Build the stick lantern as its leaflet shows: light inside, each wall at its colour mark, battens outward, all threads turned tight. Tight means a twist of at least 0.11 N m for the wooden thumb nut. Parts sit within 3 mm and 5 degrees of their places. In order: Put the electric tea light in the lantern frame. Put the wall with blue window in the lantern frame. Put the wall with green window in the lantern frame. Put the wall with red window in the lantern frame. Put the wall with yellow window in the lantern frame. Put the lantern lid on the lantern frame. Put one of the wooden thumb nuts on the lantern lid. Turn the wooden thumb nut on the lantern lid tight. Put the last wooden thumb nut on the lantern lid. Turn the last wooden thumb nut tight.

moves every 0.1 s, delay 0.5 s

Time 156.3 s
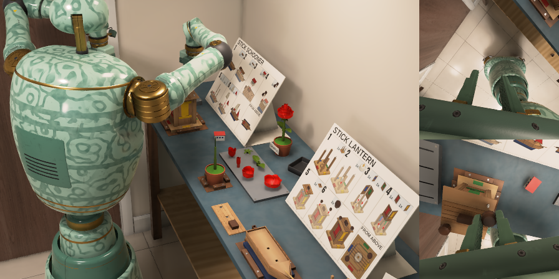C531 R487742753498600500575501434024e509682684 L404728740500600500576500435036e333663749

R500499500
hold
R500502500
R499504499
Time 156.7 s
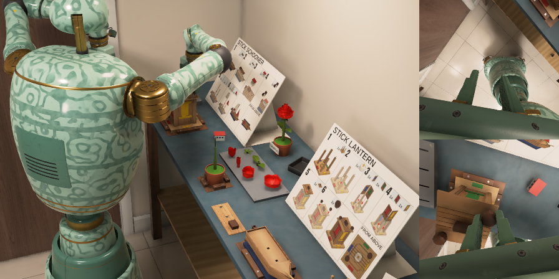C531 R487747754498600500575501434024e509684685 L404728740500600500576500435036e333663749

R499505499
R500504500
R500504500
R500504499
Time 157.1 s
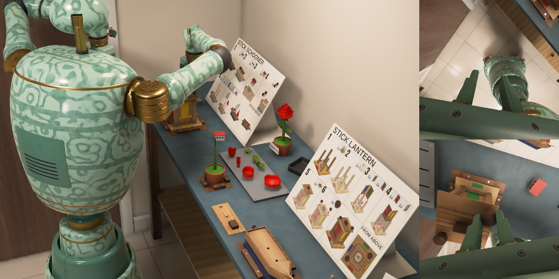C531 R487747754498600500575502434024e509685685 L404728740500600500576500435036e333663749

hold
R500501499
hold
hold
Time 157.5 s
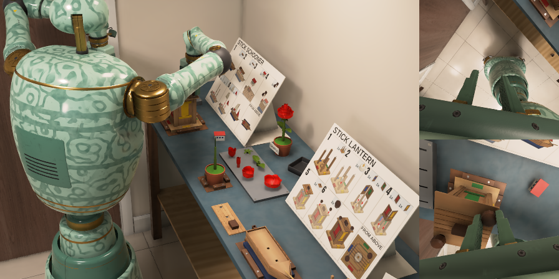C531 R487749754498600500575501434024e509686685 L404728740500600500576500435036e333663749

hold
R500501499500522500500
R500501499499545500500
R500501499499555500500
